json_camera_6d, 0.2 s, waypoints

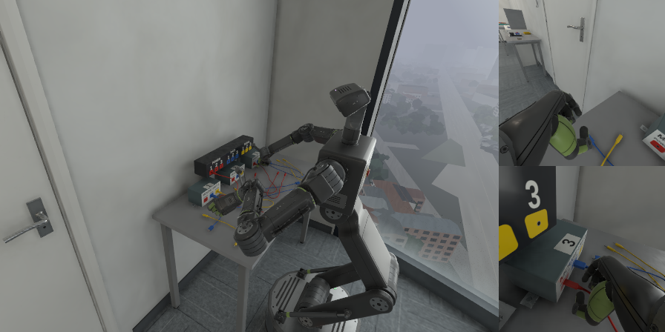R 66 2 1825, -40 69 60, 51 -38 77, 10, tips 17 29 106, 18 65 108, 7 44 74, -10 40 66, -22 39 60. L -150 188 1163, -45 43 79, 78 -25 58, 11, tips 18 -28 107, 18 -66 108, 7 -43 74, -10 -40 66, -21 -39 60. Base. Camera 1609, 5 -89 -46
{"right": {"position": [0.066, 0.002, 1.825], "rotation": [-0.764, -0.613, 0.202, 0.508, -0.378, 0.774], "gripper": 0.010, "thumb": [0.017, 0.029, 0.106], "index": [0.018, 0.065, 0.108], "middle": [0.007, 0.044, 0.074], "ring": [-0.010, 0.040, 0.066], "little": [-0.022, 0.039, 0.060]}, "left": {"position": [-0.150, 0.188, 1.163], "rotation": [-0.446, -0.868, 0.219, 0.775, -0.253, 0.579], "gripper": 0.011, "thumb": [0.018, -0.028, 0.107], "index": [0.018, -0.066, 0.108], "middle": [0.007, -0.043, 0.074], "ring": [-0.010, -0.040, 0.066], "little": [-0.021, -0.039, 0.060]}, "base": [0.000, 0.000, 0.000]}

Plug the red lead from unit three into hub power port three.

{"right": {"position": [0.068, 0.003, 1.824], "rotation": [-0.764, -0.613, 0.202, 0.508, -0.378, 0.774], "gripper": 0.010, "thumb": [0.017, 0.029, 0.106], "index": [0.018, 0.065, 0.108], "middle": [0.007, 0.044, 0.075], "ring": [-0.010, 0.041, 0.066], "little": [-0.021, 0.039, 0.059]}, "left": {"position": [-0.150, 0.188, 1.163], "rotation": [-0.446, -0.868, 0.219, 0.775, -0.252, 0.579], "gripper": 0.011, "thumb": [0.018, -0.028, 0.107], "index": [0.017, -0.065, 0.107], "middle": [0.007, -0.043, 0.074], "ring": [-0.010, -0.040, 0.065], "little": [-0.021, -0.039, 0.059]}, "base": [0.000, 0.000, 0.000]}
